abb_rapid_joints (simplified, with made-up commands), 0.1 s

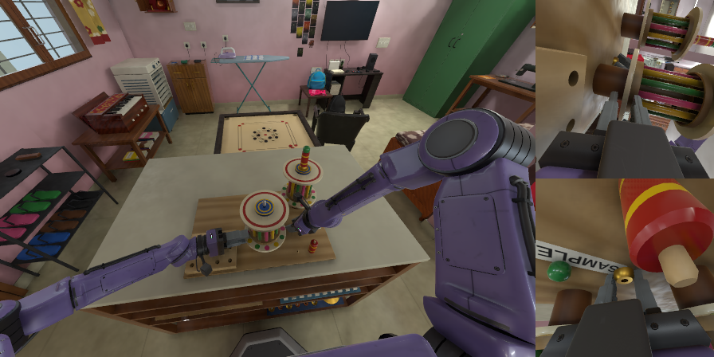R joints 130 18 12 119 -17 10 141, 490 -163 30, 39 32 -86, -64 76 0, 31. L joints 56 56 87 107 9 -31 -29, 442 25 80, 16 -98 -14, 2 -14 99, 24. Torso joints 782. Base. Camera 131 -12 661, 71 -10 -70, -14 -99 0
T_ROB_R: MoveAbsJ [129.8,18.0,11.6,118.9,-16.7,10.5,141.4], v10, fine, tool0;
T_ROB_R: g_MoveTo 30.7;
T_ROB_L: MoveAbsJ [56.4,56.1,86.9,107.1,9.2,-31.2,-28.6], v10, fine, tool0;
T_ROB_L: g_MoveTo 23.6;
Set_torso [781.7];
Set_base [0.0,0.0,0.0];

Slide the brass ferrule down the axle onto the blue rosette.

T_ROB_R: MoveAbsJ [130.2,18.2,11.4,119.3,-16.7,10.4,141.4], v20, fine, tool0;
T_ROB_R: g_MoveTo 0.0;
